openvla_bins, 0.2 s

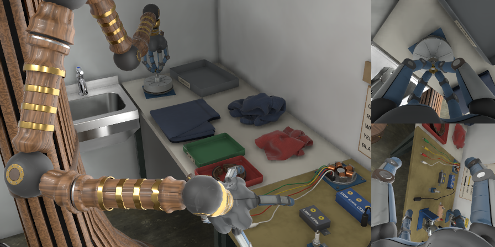R 157 222 1137, 44 28 86, 89 -27 -36, 195, tips 0 -110 179, 109 0 179, 0 109 179, -109 0 179. L -145 -274 2230, 5 87 49, 89 -26 38, 19, tips 0 19 177, 19 0 177, -1 -19 177, -20 0 177. Base. Camera 962, -5 -87 -49

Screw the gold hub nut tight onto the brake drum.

128 128 128 128 128 128 255 128 128 128 128 128 128 128 128 128 128 128 128 128 131 129 128 128 128 4 128 128 128 128 128 128 128 128 128 128 128 128 128 128 128
